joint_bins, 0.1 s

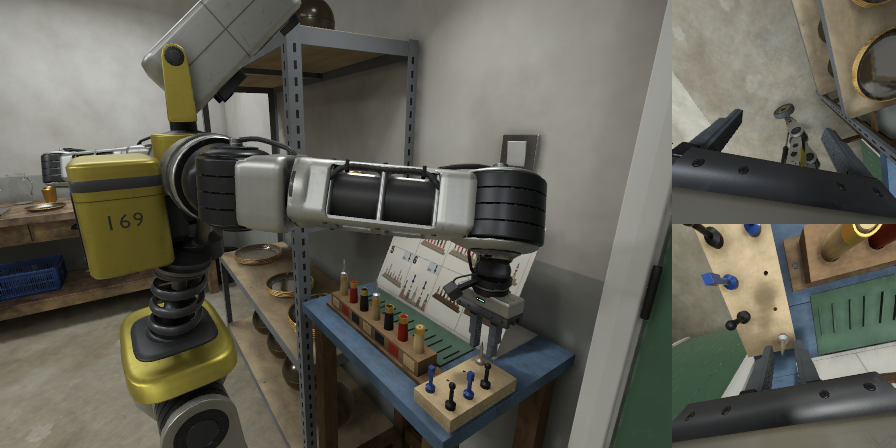R joints 87 50 -113 83 -89 65 -143, 482 -313 61, -1 -1 -100, 7 100 -1, 28. L joints 94 139 -106 134 -102 83 -133, 120 471 144, 0 0 -100, 78 -63 0, 110. Torso joints 486. Base. Camera -79 -628 482, 54 80 -28, 83 -56 -2

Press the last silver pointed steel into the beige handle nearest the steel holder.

126 126 128 126 128 126 128 64 128 128 128 128 128 128 128 255 128 128 128 128
